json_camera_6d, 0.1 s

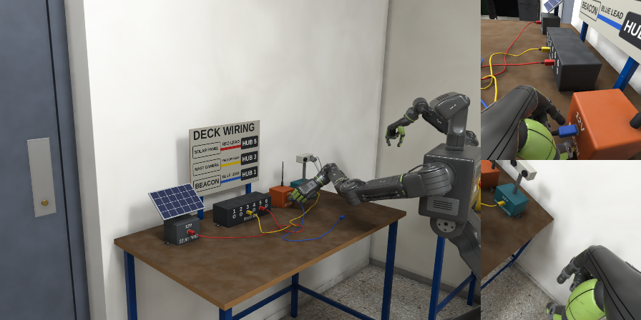R 767 -81 2170, -1 98 22, -81 -13 57, 17, tips 15 24 124, 15 70 126, 6 44 74, -10 40 66, -21 39 60. L 251 182 2063, -51 62 60, 66 -17 74, 14, tips 15 -27 124, 15 -67 125, 6 -44 74, -10 -41 64, -21 -39 59. Base. Camera 692, 0 -97 -23
{"right": {"position": [0.767, -0.081, 2.170], "rotation": [-0.585, 0.173, -0.793, -0.811, -0.131, 0.570], "gripper": 0.017, "thumb": [0.015, 0.024, 0.124], "index": [0.015, 0.070, 0.126], "middle": [0.006, 0.044, 0.074], "ring": [-0.010, 0.040, 0.066], "little": [-0.021, 0.039, 0.060]}, "left": {"position": [0.251, 0.182, 2.063], "rotation": [-0.560, -0.764, 0.322, 0.655, -0.170, 0.736], "gripper": 0.014, "thumb": [0.015, -0.027, 0.124], "index": [0.015, -0.067, 0.125], "middle": [0.006, -0.044, 0.074], "ring": [-0.010, -0.041, 0.064], "little": [-0.021, -0.039, 0.059]}, "base": [0.000, 0.000, 0.000]}

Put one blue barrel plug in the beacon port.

{"right": {"position": [0.767, -0.081, 2.170], "rotation": [-0.585, 0.173, -0.793, -0.811, -0.132, 0.570], "gripper": 0.017, "thumb": [0.015, 0.025, 0.125], "index": [0.015, 0.070, 0.126], "middle": [0.006, 0.044, 0.074], "ring": [-0.010, 0.040, 0.066], "little": [-0.022, 0.039, 0.060]}, "left": {"position": [0.251, 0.183, 2.062], "rotation": [-0.506, -0.818, 0.273, 0.663, -0.167, 0.730], "gripper": 0.013, "thumb": [0.015, -0.026, 0.124], "index": [0.015, -0.067, 0.125], "middle": [0.006, -0.044, 0.074], "ring": [-0.010, -0.041, 0.065], "little": [-0.021, -0.039, 0.059]}, "base": [0.000, 0.000, 0.000]}
